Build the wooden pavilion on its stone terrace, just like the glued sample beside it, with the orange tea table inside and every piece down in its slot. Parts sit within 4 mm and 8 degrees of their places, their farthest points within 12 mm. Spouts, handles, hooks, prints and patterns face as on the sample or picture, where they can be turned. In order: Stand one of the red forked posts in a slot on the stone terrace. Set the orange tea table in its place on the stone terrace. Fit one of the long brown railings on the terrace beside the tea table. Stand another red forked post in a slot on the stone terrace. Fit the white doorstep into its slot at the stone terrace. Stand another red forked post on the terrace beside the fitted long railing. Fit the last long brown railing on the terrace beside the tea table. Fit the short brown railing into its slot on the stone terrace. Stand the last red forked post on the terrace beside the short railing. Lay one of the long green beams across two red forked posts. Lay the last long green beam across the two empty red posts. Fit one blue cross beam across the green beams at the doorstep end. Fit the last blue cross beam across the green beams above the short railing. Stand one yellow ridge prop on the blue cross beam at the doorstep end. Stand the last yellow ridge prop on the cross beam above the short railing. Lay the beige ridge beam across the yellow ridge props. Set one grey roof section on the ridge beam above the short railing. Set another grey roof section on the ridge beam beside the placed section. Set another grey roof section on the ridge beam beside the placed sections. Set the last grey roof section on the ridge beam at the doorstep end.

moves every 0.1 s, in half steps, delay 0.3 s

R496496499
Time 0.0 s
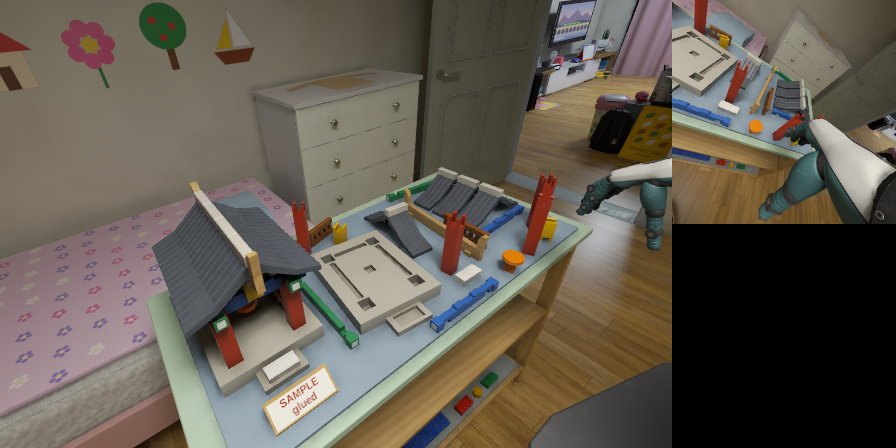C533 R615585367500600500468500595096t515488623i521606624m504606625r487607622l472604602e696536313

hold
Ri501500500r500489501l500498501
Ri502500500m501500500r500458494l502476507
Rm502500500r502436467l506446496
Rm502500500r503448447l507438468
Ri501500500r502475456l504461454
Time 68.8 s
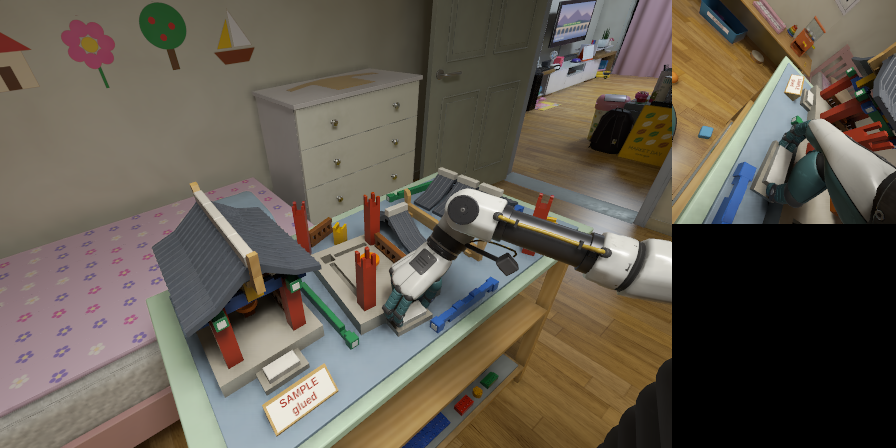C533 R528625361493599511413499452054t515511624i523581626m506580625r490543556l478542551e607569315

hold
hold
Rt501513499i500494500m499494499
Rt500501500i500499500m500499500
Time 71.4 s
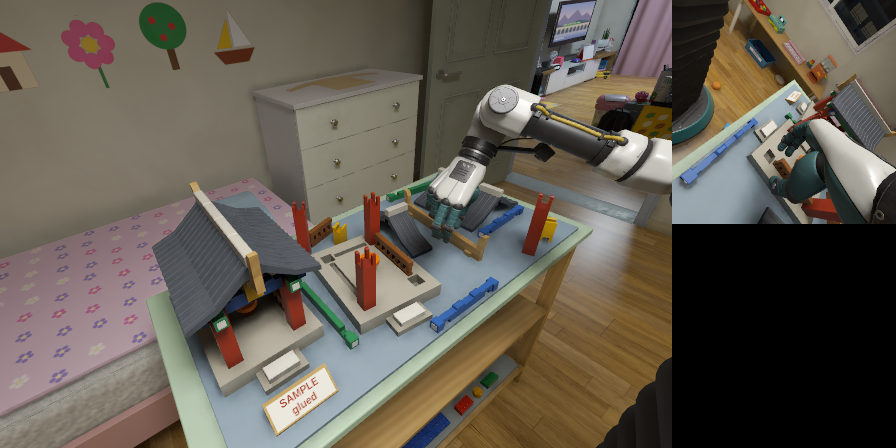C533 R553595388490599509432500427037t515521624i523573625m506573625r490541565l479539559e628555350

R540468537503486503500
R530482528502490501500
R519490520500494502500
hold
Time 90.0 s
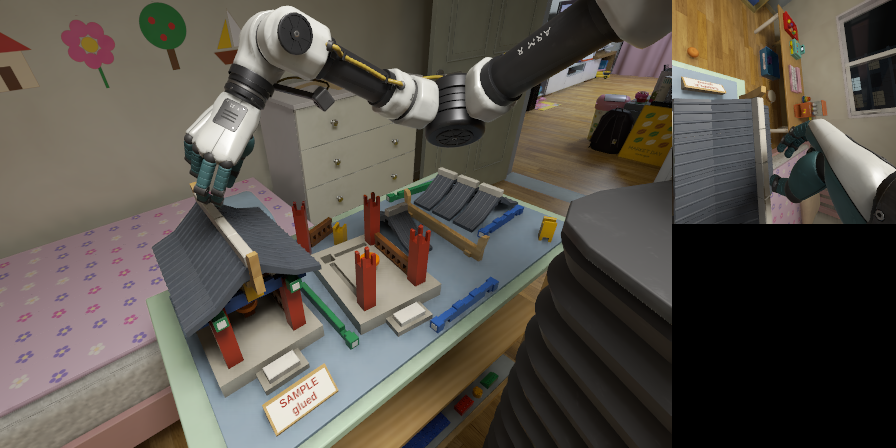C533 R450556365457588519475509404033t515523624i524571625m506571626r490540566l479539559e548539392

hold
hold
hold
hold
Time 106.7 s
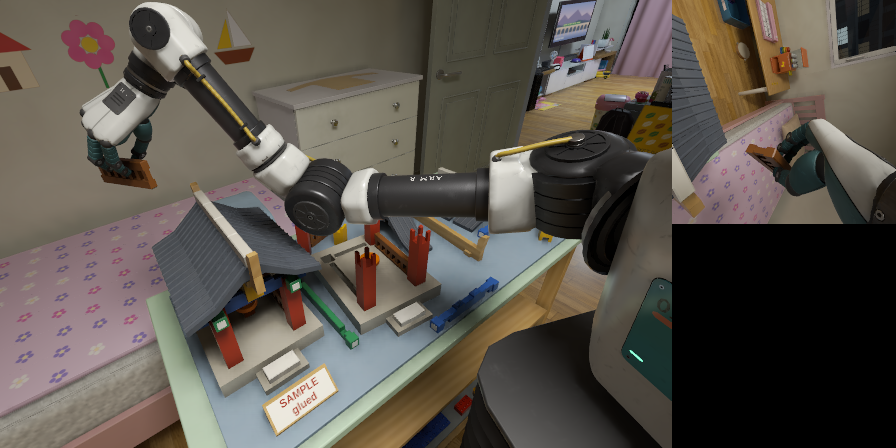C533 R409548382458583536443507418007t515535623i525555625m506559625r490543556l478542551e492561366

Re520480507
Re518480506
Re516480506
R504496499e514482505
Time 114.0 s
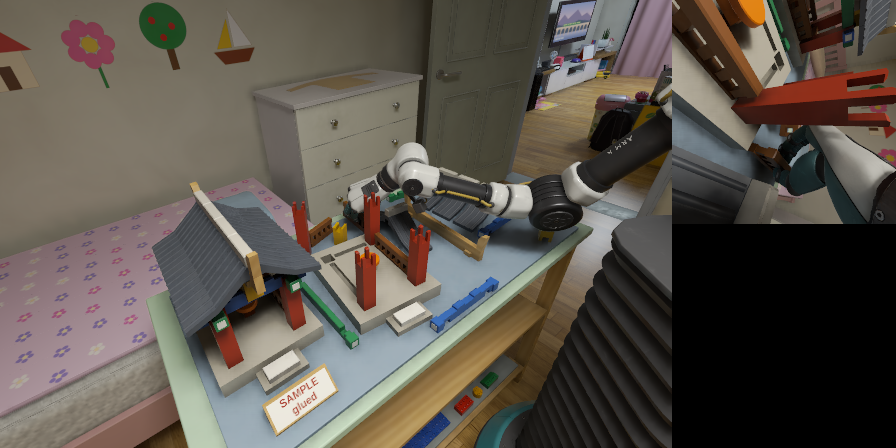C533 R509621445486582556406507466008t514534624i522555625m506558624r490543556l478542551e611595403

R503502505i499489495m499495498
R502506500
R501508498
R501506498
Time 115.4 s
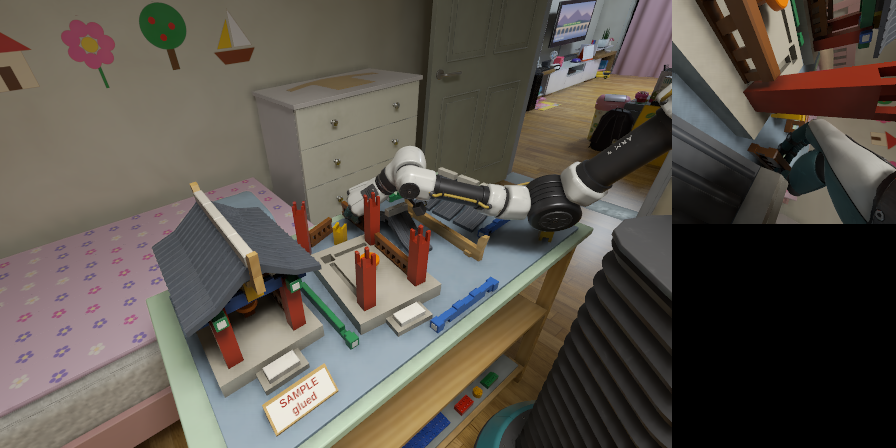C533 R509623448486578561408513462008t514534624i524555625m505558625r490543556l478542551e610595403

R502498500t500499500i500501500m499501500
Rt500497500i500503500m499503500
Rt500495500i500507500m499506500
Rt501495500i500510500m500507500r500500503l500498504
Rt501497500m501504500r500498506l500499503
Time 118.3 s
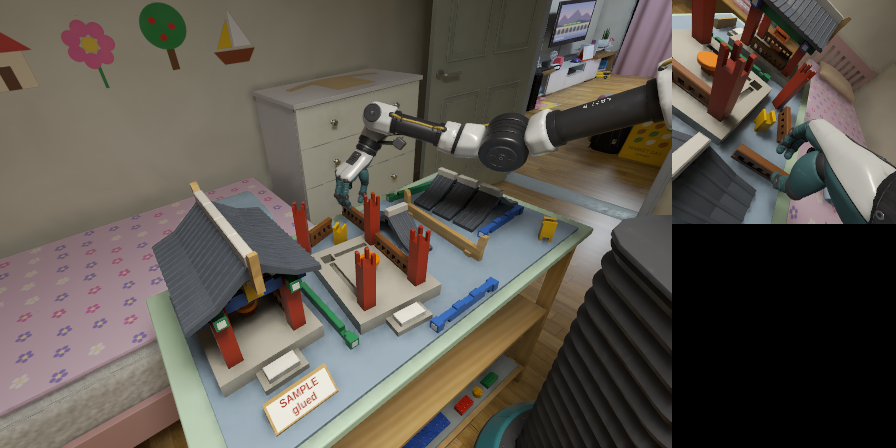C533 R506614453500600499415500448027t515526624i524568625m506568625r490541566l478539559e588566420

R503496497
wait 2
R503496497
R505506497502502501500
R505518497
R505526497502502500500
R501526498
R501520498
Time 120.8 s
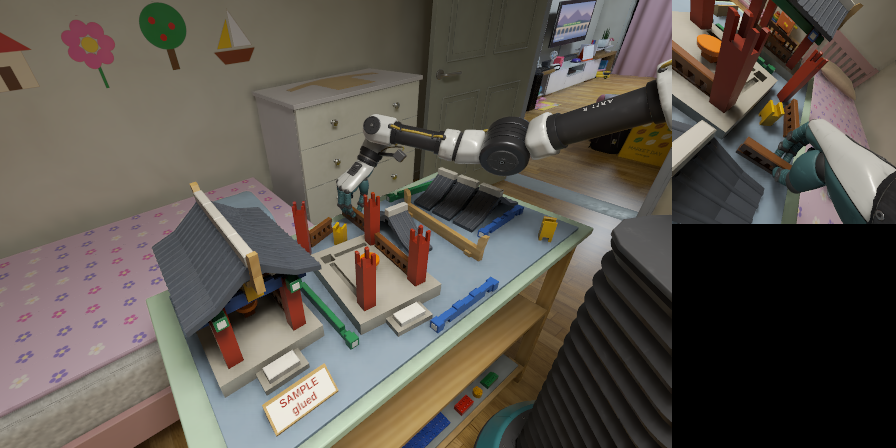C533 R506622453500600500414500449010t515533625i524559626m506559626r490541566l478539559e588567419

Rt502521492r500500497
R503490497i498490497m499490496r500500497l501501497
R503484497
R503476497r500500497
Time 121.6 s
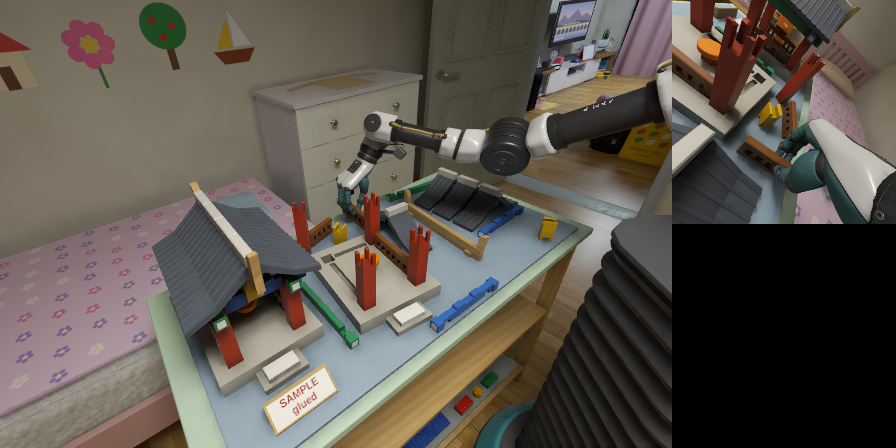C533 R507619453500600500414500449008t515537624i523559625m506559625r490540560l479540554e589568419

hold
R501496498
Rr499501499l500501499
hold
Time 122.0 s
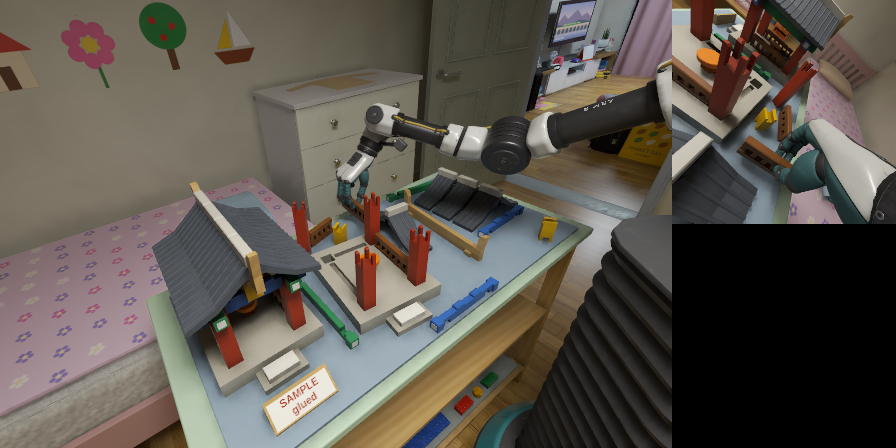C533 R507615453500600500414500449008t515537624i523559625m506559625r490541558l479540552e590568420

hold
R493478481500502502500i499489496r500502499
R481460464
R469446442500502502500
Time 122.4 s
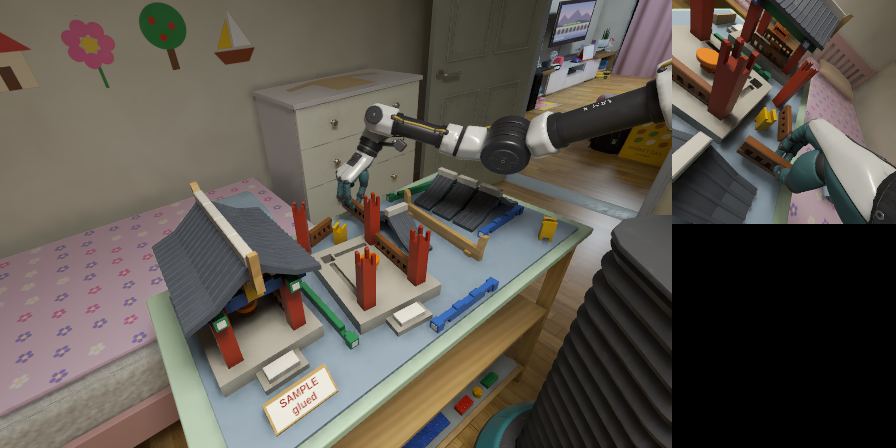C533 R507615453500600500414500449008t515537624i523559625m506559625r490542556l478541551e590567420

R461442425500502502500
R463452410499502502500
R469464401499502502500
R481478391501502504500
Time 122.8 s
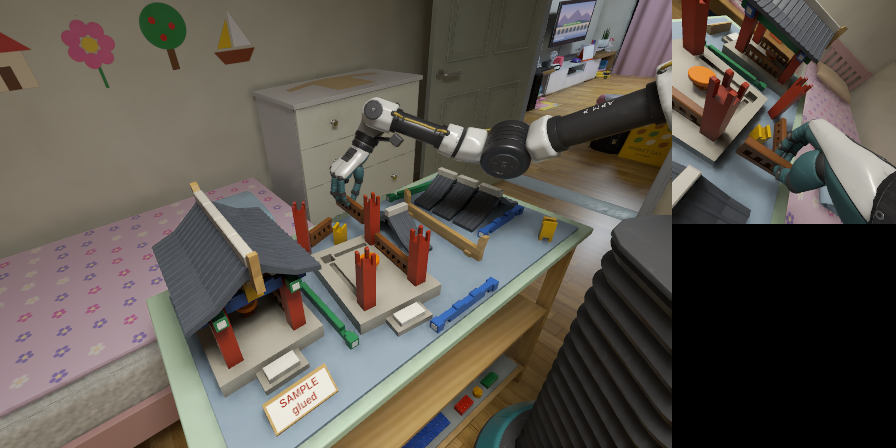C533 R502607445499600501413499450007t515536624i524559625m506559625r490543556l478542551e589569418

R487488384
R495496382
R498502379499500502500
R504514386
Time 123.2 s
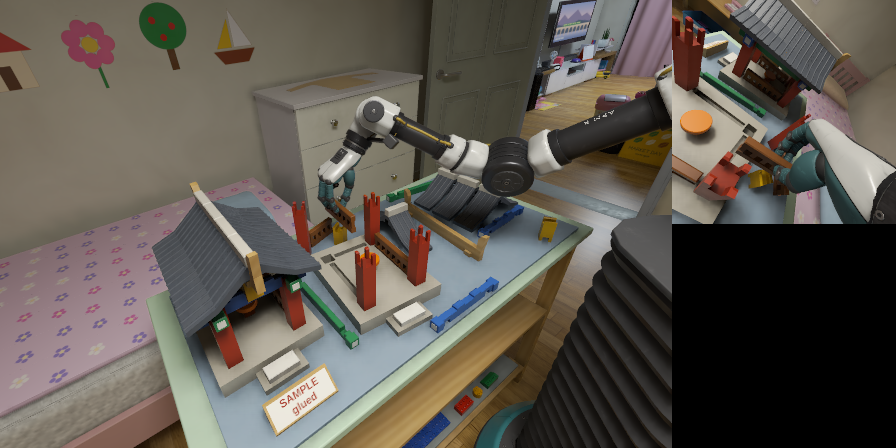C533 R495601425497600501413498451007t515536624i524559625m506559625r490543556l478542551e586575409

R509526390501500504500
R512530408
R514530424
R512526448502500501500
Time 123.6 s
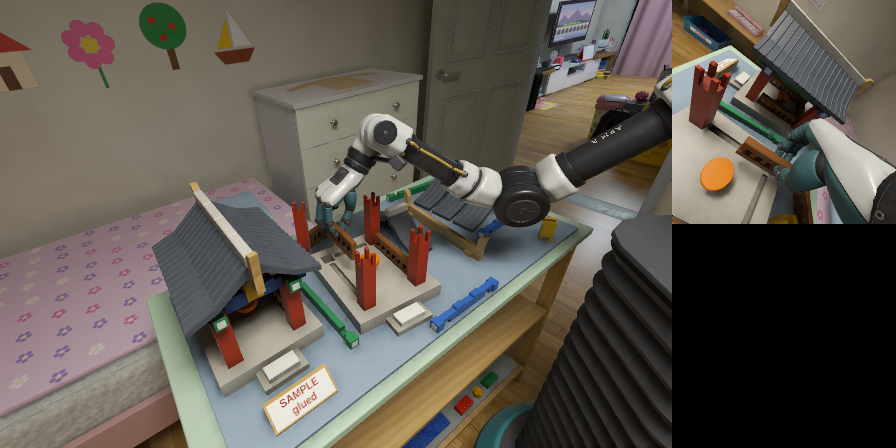C533 R495604401495600501413496451007t515537624i524559625m506559625r490543556l478542551e587584394

R509522463
R505510480
hold
hold
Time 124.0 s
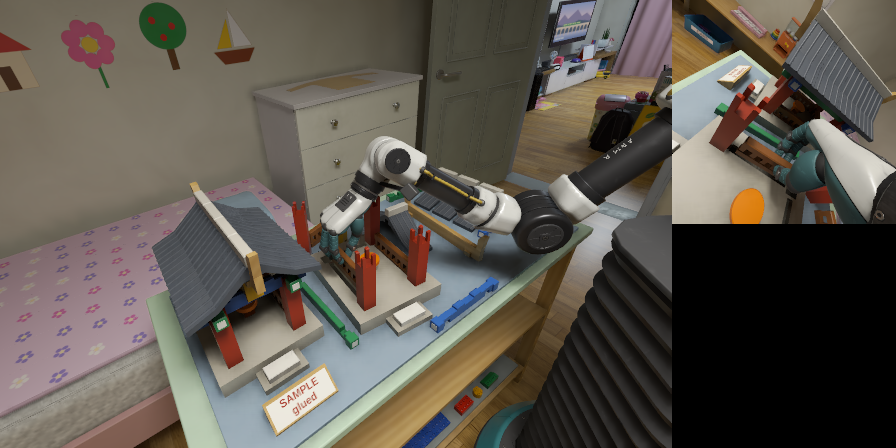C533 R497610388494600502413496452007t515537624i524559625m506559625r490543556l478542551e590591381

hold
hold
hold
R500498500
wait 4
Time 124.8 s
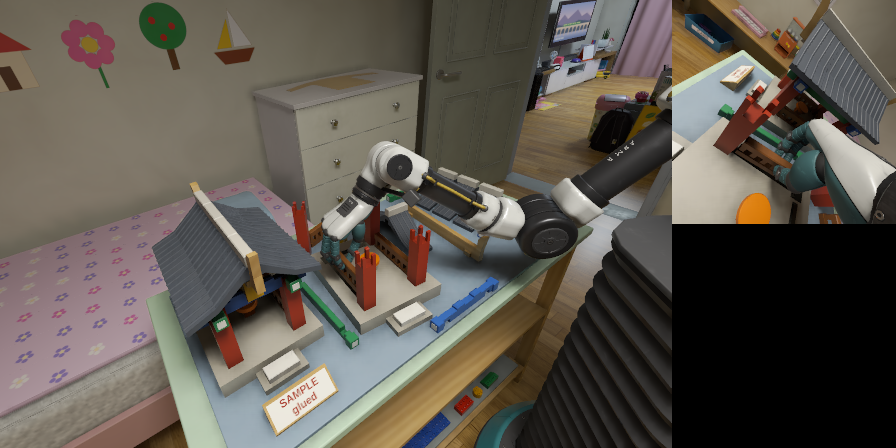C533 R497611386494600502413496451007t515537624i524559625m506559625r490543556l478542551e591592379

R503500497500504500500
R503504495500506502500
R503508495
R503506497
R503504497
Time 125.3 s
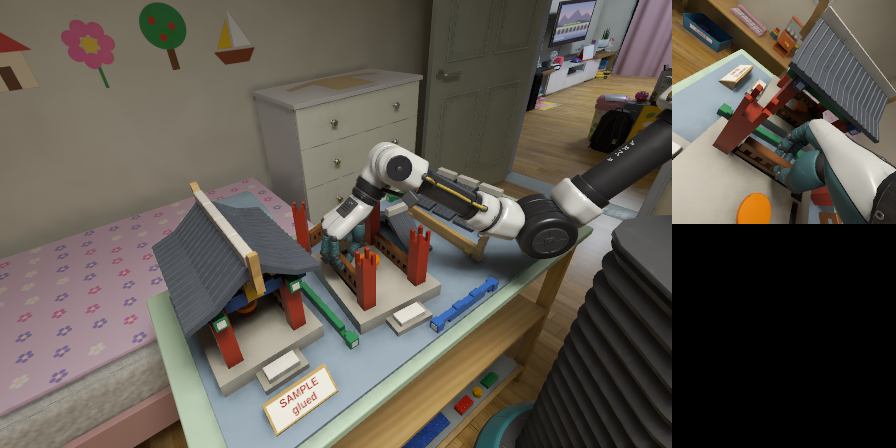C533 R497612386494600502412496453007t515537624i524559625m506559625r490543556l478542551e591592379

R503500495
R501500496498500499500
R500502500495500495500
R500506502493500496500
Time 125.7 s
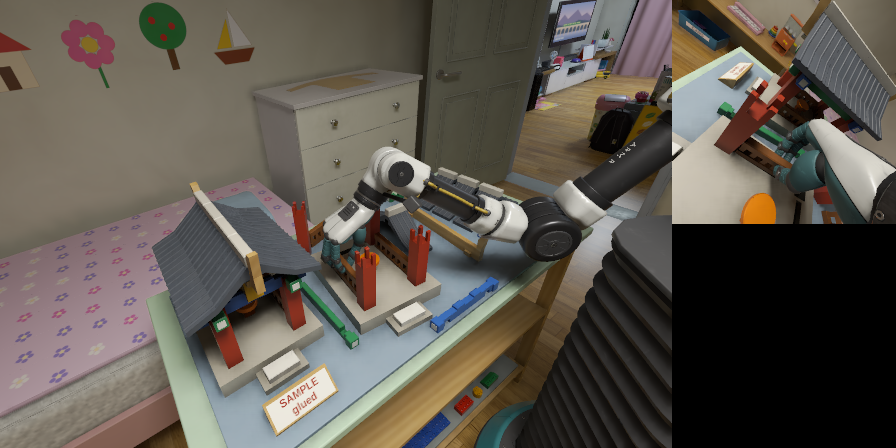C533 R497614386493600502411495454007t515537624i524559625m506559625r490543556l478542551e592593378

R500510502
R502510500498500499500
R502508500
hold
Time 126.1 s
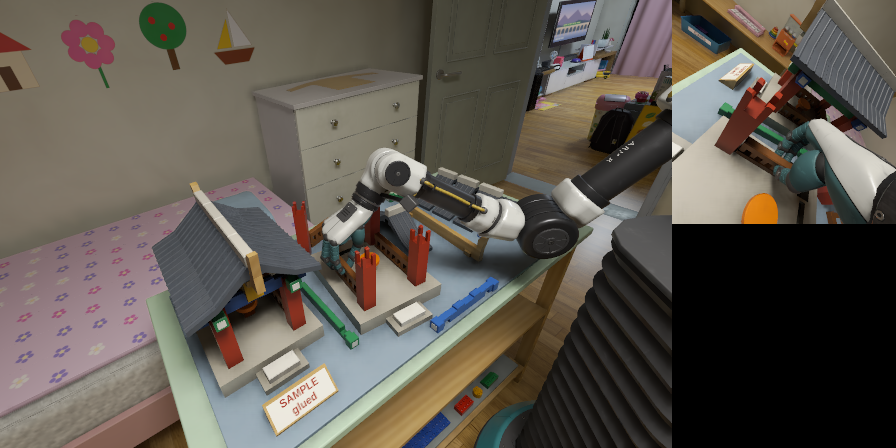C533 R497615386495600499411495454007t515537624i524559625m506559625r490543556l478542551e592592379

hold
Rt502517494m500491496
Rt501508497i499495498m500496498
Rt500499500i500501500m500501500
Rt500498500i500503500m500503500
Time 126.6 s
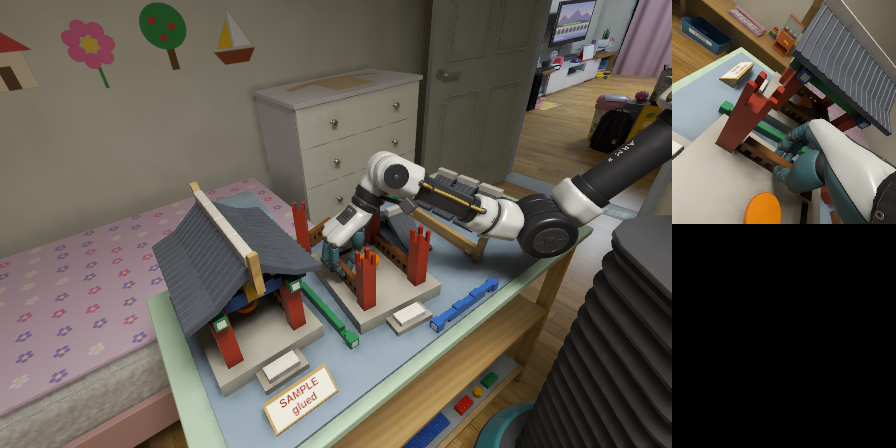C533 R497617386496600498411496454007t515537624i524559625m506559625r490543556l478542551e592592380

Rt500496500i500505500m500505500
Rt500493500i500507500m500507500r500499502l500499501
Rt500493500i500505500m500505500r500498506l500498505
Rm500502500r500498504l500499504
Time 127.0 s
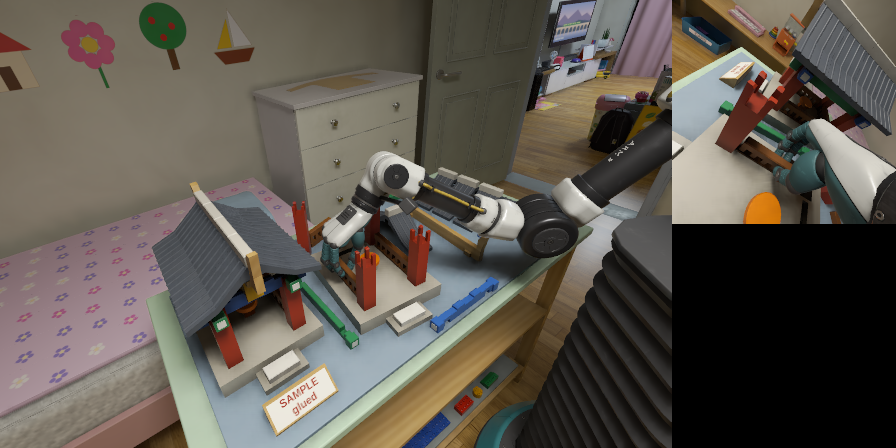C533 R497617386496600498411496454011t515535624i524560625m506561625r490543556l478542551e592593380

Rt500498500i499500500r500497504l501499506
R500482500r500498504
R500462500t500499500i500501500m500501500l501499504
R500454508500506500500l500500502
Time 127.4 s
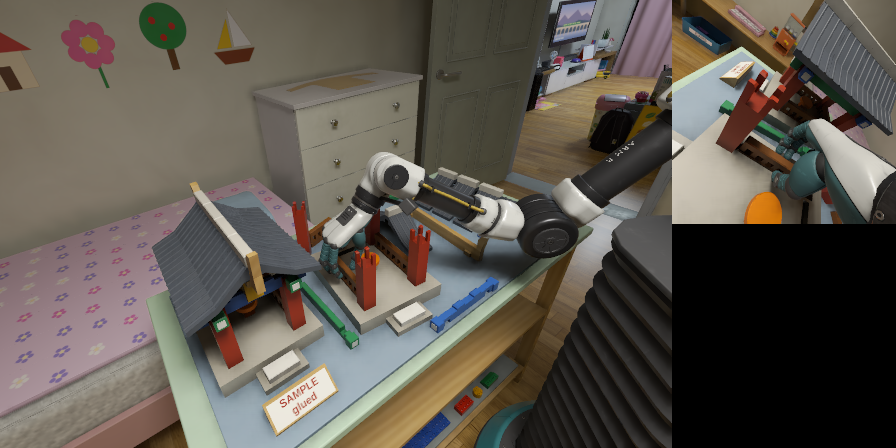C533 R497617386496600498411496454024t515528624i524566625m506567625r490541560l478540554e592593380

R499462519500514502500r500500502
R498472533502522501500i500501500l500500501
R495474545506528500500r500501501
R493476555506534500500r500501501
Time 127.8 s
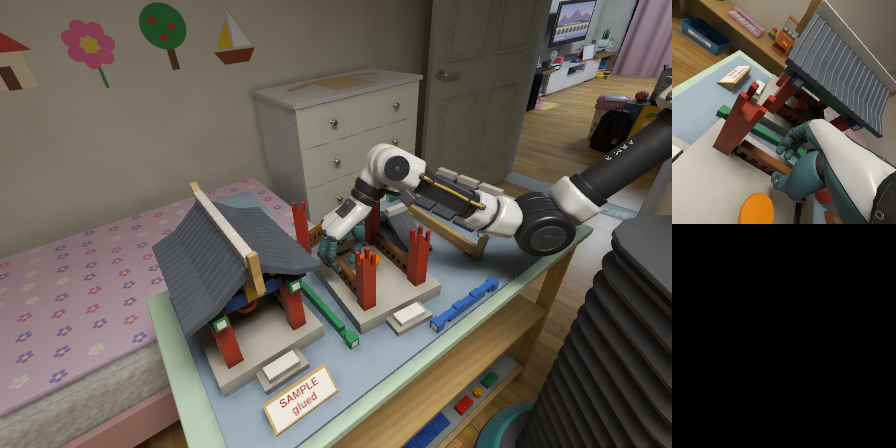C533 R497612387496600498411496455025t514527624i524567625m506567625r490539564l479539559e591591380

R493478562507538502500
R493480564509540502500
R493482564508540500500
R493484562508540498500
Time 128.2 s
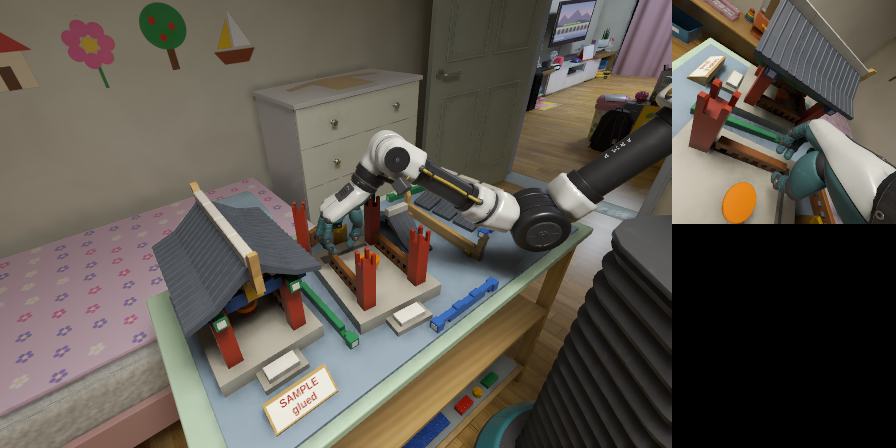C533 R496607396495600502404496473026t514526624i524568625m506567625r490540565l478539560e590591383

R493486564508542498500
R493490562508542498500
R493494562510540498500
R486500557510540498500
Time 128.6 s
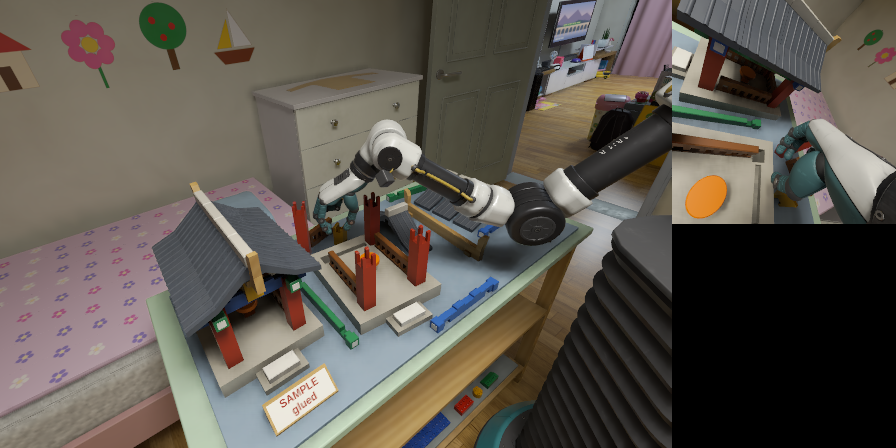C533 R494604410497600508400497500026t514526624i524568625m506567625r490540566l478539560e589589386

R478508553509540496500
R469514547507538496500
R464520544507538494500
R462522538507536494500
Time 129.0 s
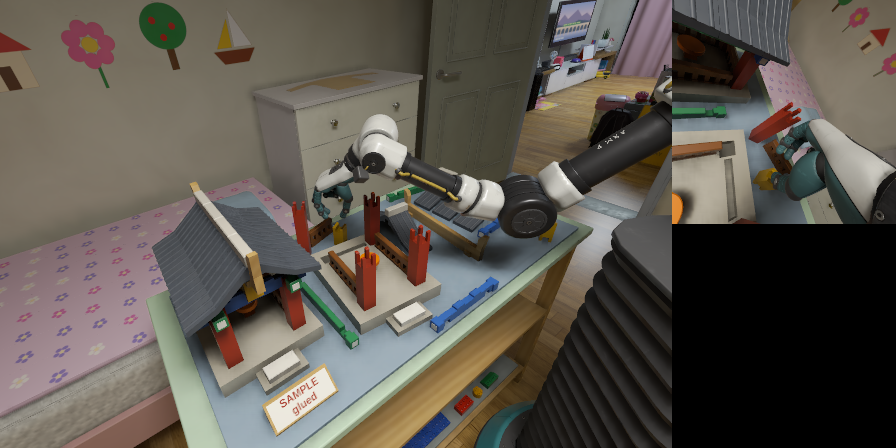C533 R492603423502599513404498529026t514526624i524568625m506567625r490540566l478539560e585585387

R466524529507530494500
R474524521505522497500
R481524513504516499500
R489516507502508500500
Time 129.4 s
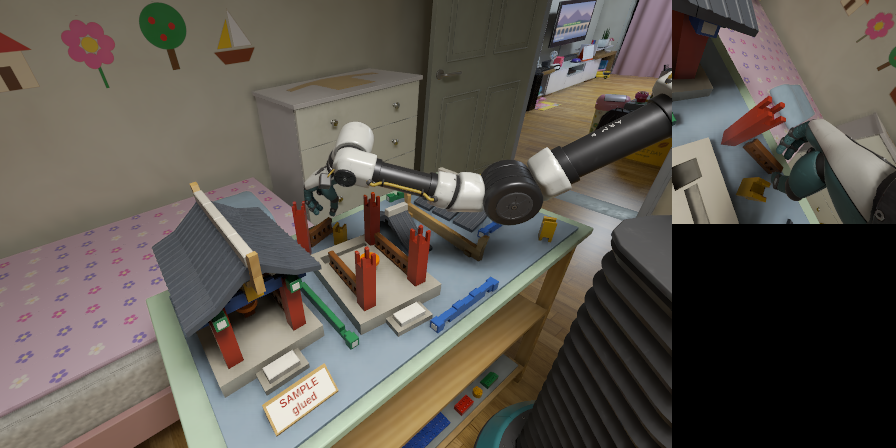C533 R485608433510598516415500553026t514526624i524568625m506567625r490540566l478539560e575575386

hold
hold
hold
hold
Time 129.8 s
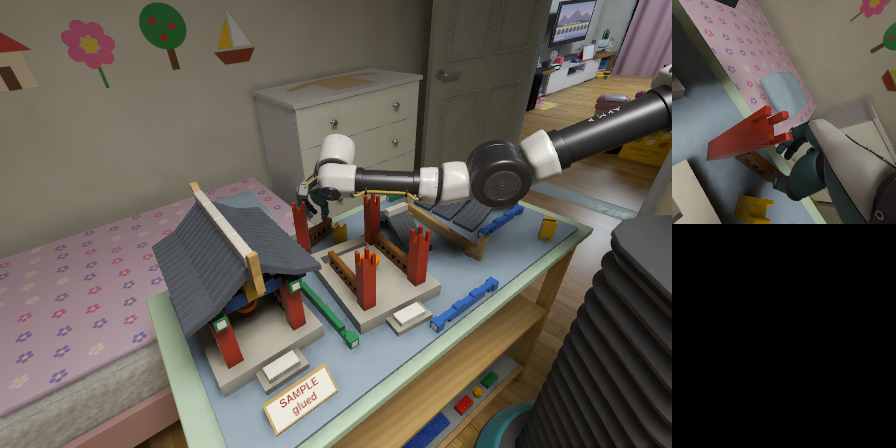C533 R481613437514598517423500563026t514526624i524568625m506567625r490540566l478539560e569566386

hold
R503510497
R505522497502502501500
R505532497
R503530497
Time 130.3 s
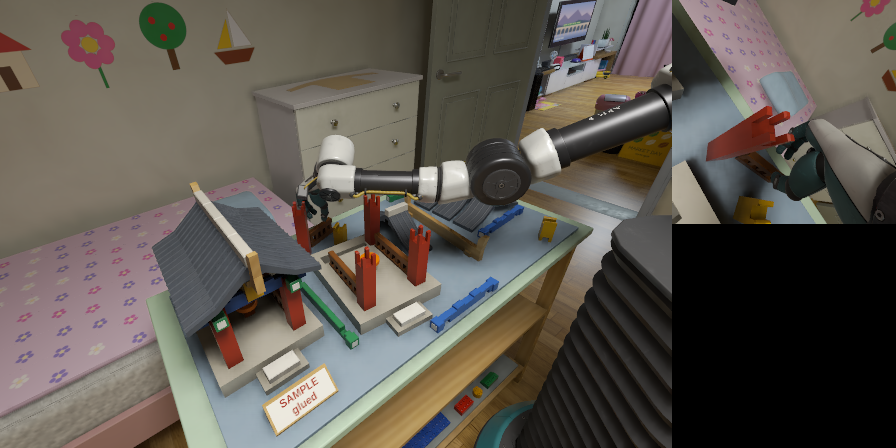C533 R481613437514598517423500563026t514526624i524568625m506567625r490540566l478539560e568565386

R501522498
R501514498
R504504499500500500500
R504500499
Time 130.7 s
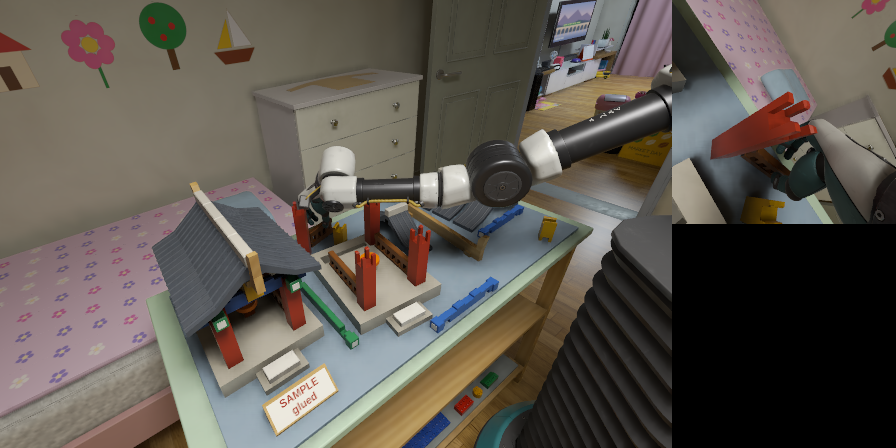C533 R481620437514597518423499564026t514526624i524568625m506567625r490540566l478539560e569566385

hold
Rt501504500i500496500m500496500
R503494497
Rt500504500i500496500m500496500
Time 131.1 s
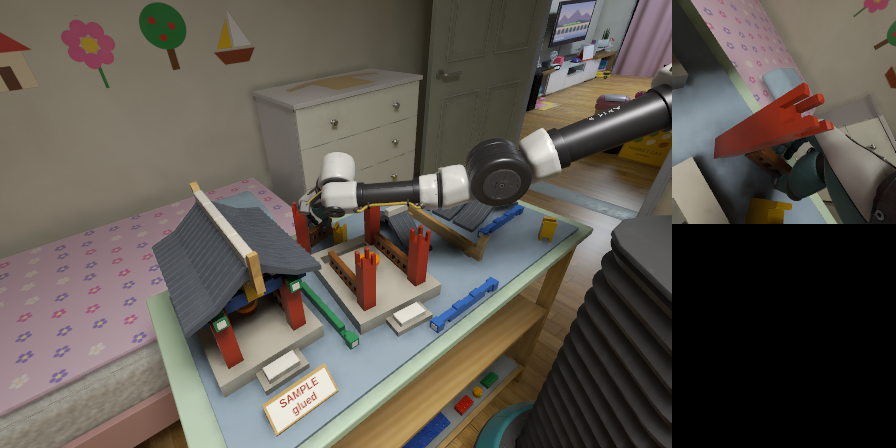C533 R481622437514597518423500564026t514526624i524568625m506567625r490540566l478539560e568565385

Rt500503500i500495500m500496500
Rt500503500m500496500
Rt500503500i500495500m500496500
Rt500503500i500495500m500496500
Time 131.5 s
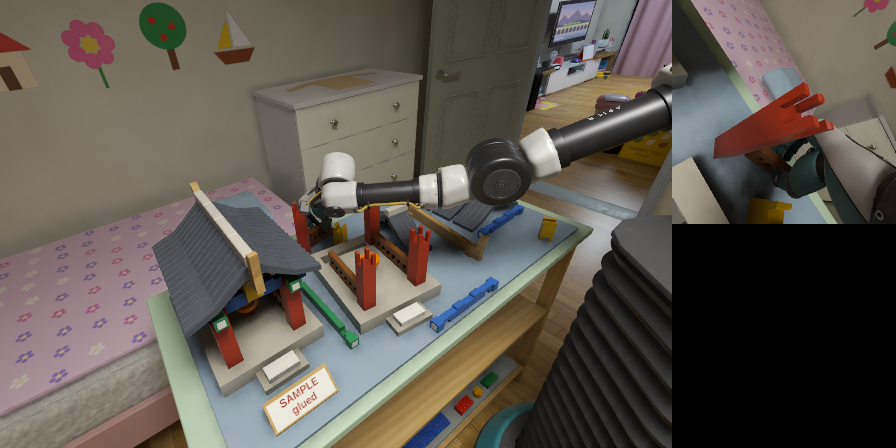C533 R481622437514597518423500564019t515530624i524564625m506564625r490540566l478539560e568565385

Rt500504500i500495500m500496500
Rt500499500m500495500
Rt501507498i499497499m500498499r500500499l500500499
Rt501516495i498494497m500495497r500500497l501500497
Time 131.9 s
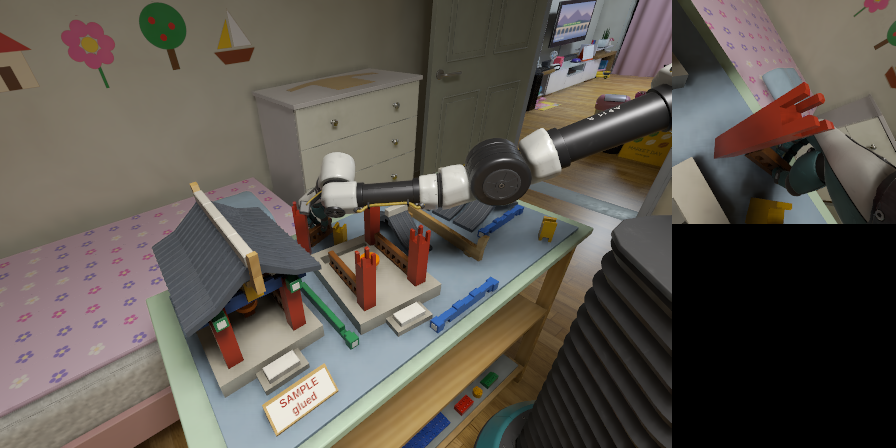C533 R481622437514597518423500564011t515533624i524559625m506559625r490540566l478539560e568565385

Rt502524491i498492496m500493495
Rt502521492i498491496r500500497
R503490497i498489496m499490495r500500497l501501497
R503484497t502519493
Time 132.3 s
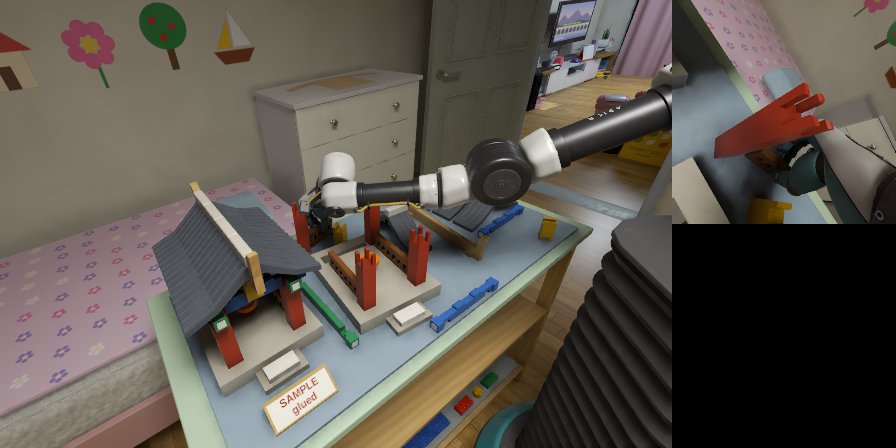C533 R481622437514597518423500564009t515533624i524557625m506557625r490540565l478539559e568565385

R503476497r500500497
R504472499r500500497l500500498
R502468500
R502468500r500501497l500500498
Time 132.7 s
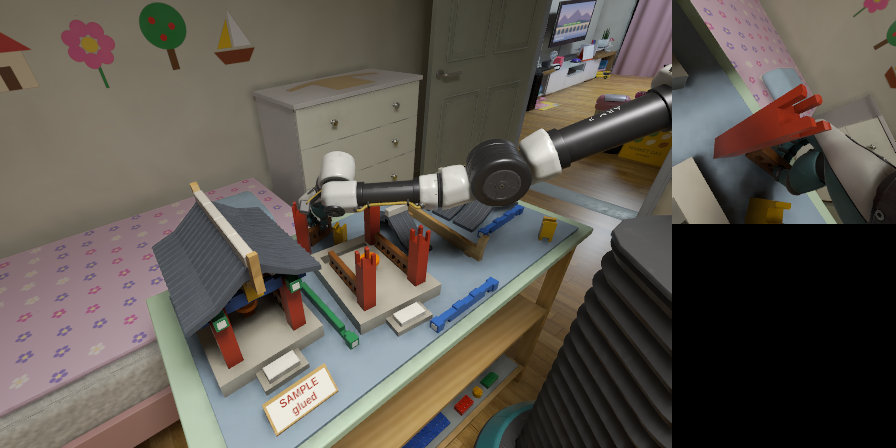C533 R481621437514597518423500564007t515535624i524558625m506558625r490540561l479540555e568566385

R501474498
hold
Rr499501499l500501499
hold
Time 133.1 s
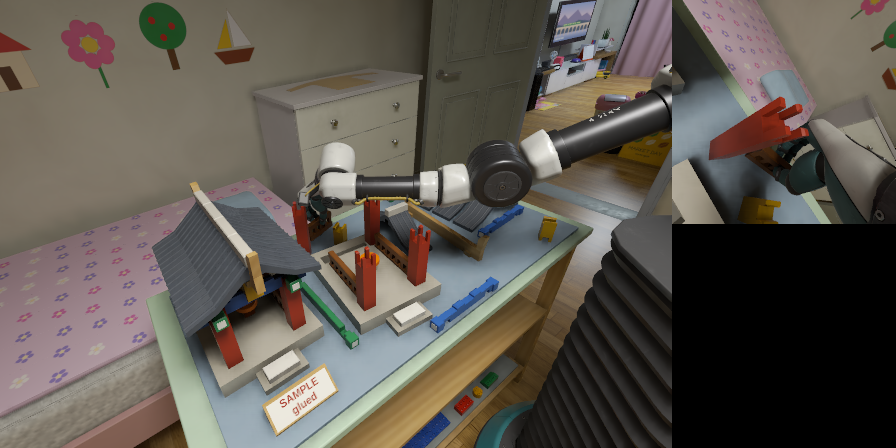C533 R481616437514597518423499564007t515535624i524557625m506558625r490540558l479540553e569566385

hold
R511474495502506500500r500502499l500501499
R520454491502512500500
R528442481503518497500
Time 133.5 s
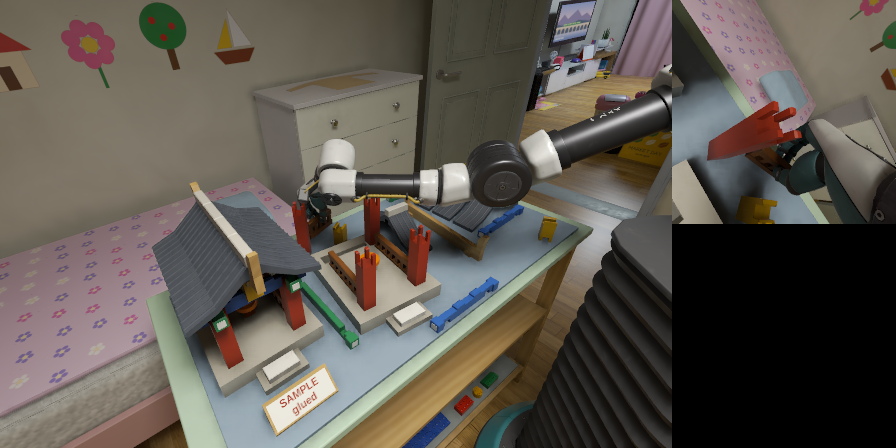C533 R481615437514597518423500564007t515535624i524557625m506558625r490541557l478541552e569566385

R534448471503520497500
R538460455503522497500
R541478442503524497500
R540498430503526497500
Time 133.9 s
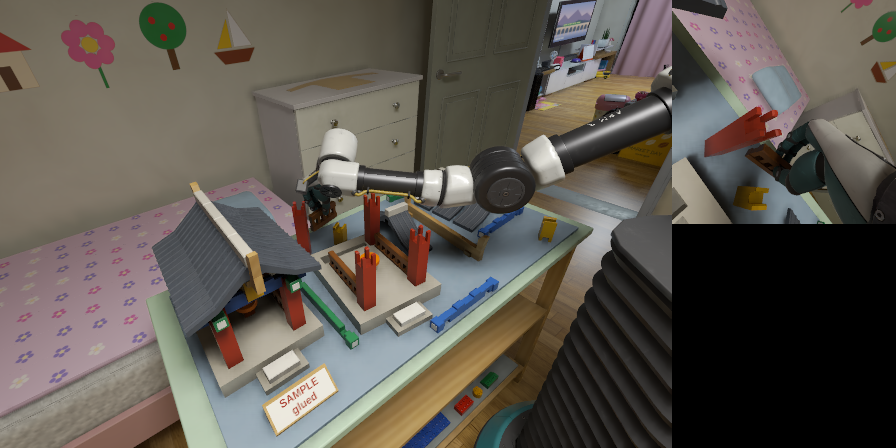C533 R485607435517597518429499571007t515535624i524557625m506558625r490543556l478542551e570569384

R541514426503526497500
R541526434503522497500
R536532446503518497500
R528530462502514500500
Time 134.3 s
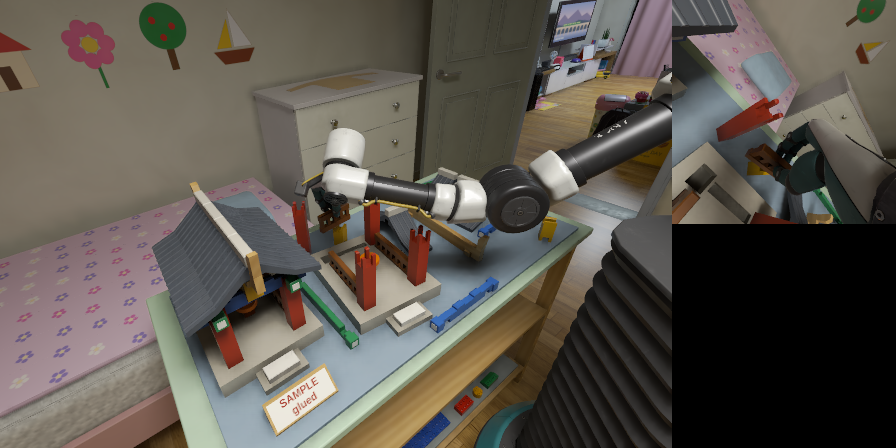C533 R493604423520596517442498582007t515535624i524557625m506558625r490543556l478542551e573574377

R520522474502510500500
R512508489
R505502495
hold
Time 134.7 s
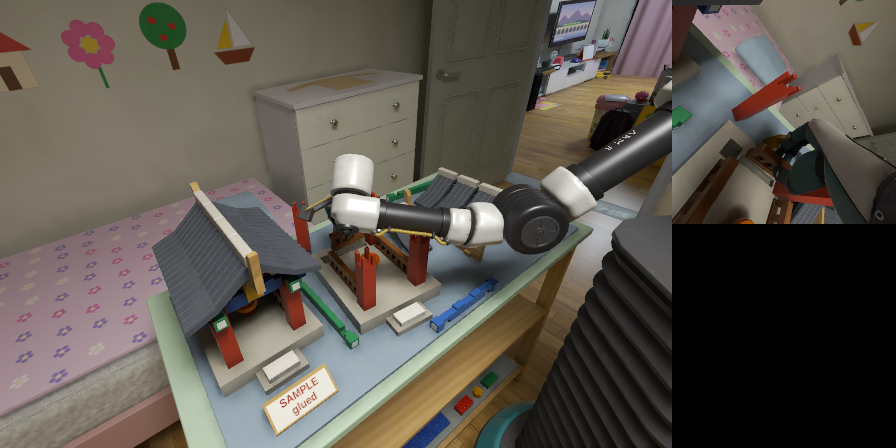C533 R499611413523596516453497588007t515535624i524557625m506558625r490543556l478542551e577580369

hold
hold
R502498500
R504502499500502500500
R504506499
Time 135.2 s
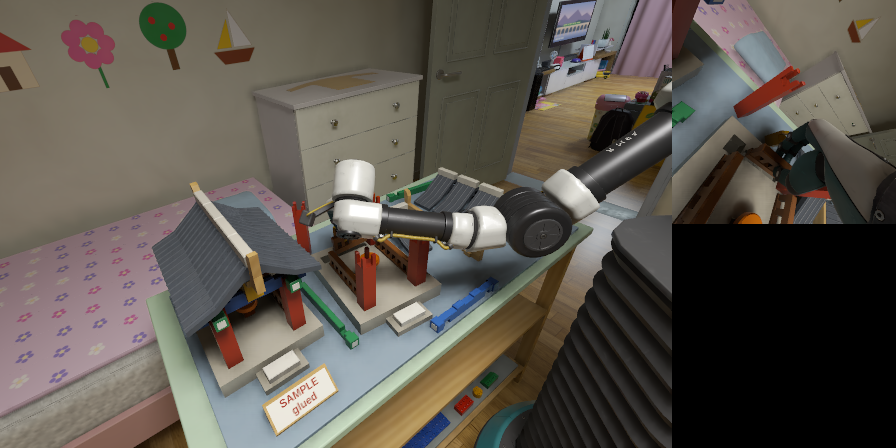C533 R500612412524596516453497588007t515535624i524557625m506558625r490543556l478542551e578581367

R501506498
R500504498
R499500496
R499500496499500502500
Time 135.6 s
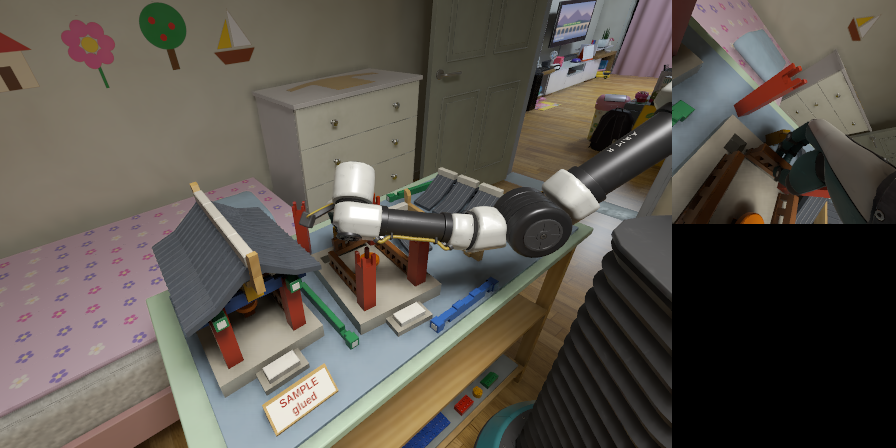C533 R500613412524596516454497589007t515535624i524557625m506558625r490543556l478542551e578581368

R504500499496500507500
R507504502494500510500
R506506500496500509500
R506508499
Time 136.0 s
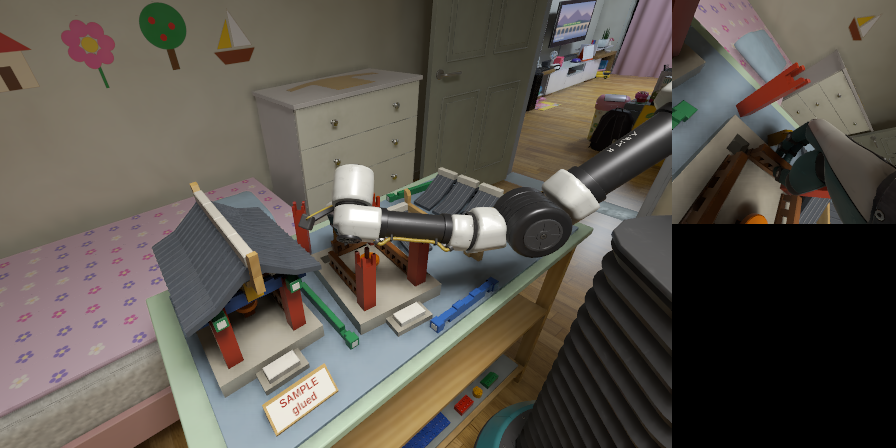C533 R500614412523596515454497589007t515535624i524557625m506558625r490543556l478542551e578581367

R504508499499500504500
R504506499
hold
hold
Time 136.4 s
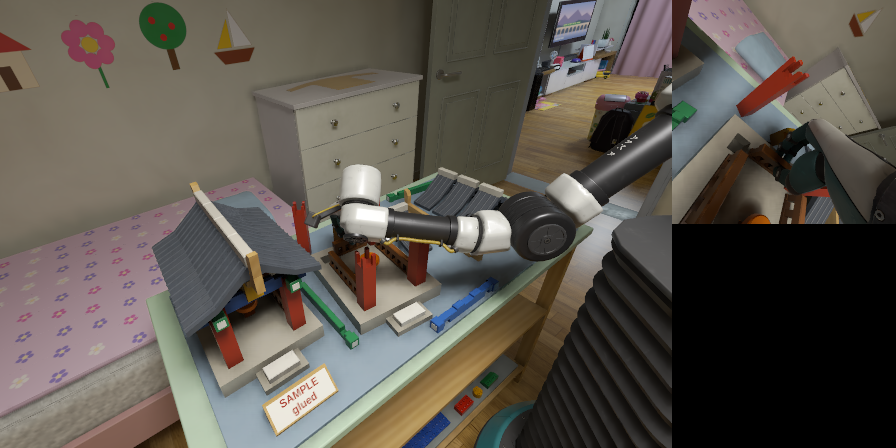C533 R501616412518598513454497589007t515535624i524557625m506558625r490543556l478542551e580584368

Rt502517494i498491496m499491496
Rt501507498i499496499m500496499
Rt500499500i500501500m500501500
Rt500497500i500503500m500503500
Rt500496500i500505500m500505500
Rt500493500i500508500m500507500r500498504l500499503
Rt500495500
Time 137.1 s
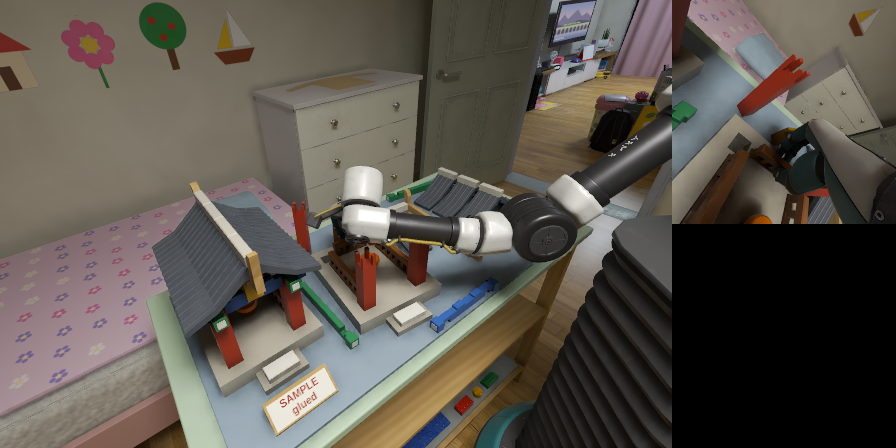C533 R501617412517598512454497589009t515534624i524558625m506558625r490543556l478542551e581585368

Ri500504500r500498507l501498506
R501494498i500501500l500499504
R501478498l500500503
R501456498t500496500i500504500m500504500r500500502l500500502
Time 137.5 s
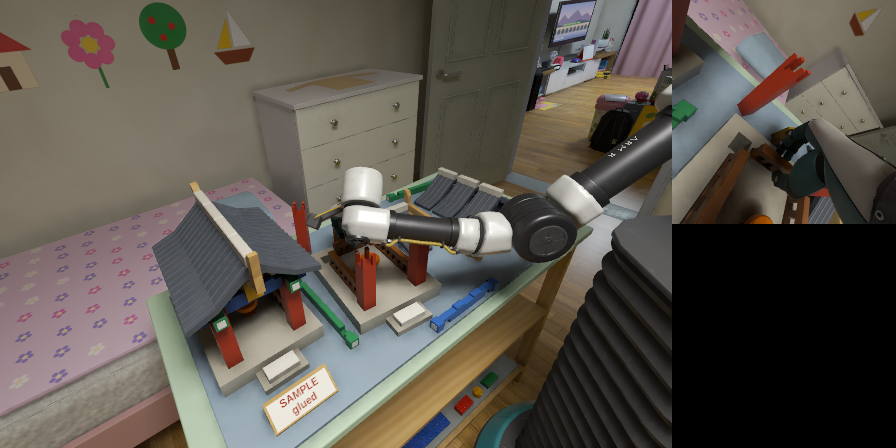C533 R501617412517598512454497589022t514528624i524565625m506565625r490541559l478541553e581585368

R498446500500494500500t500491500i500509500m500509500r500500502
R494452501498488500500i500508500r500500502
R486456503497482503500r500500502l501500501
R481456505497476505500
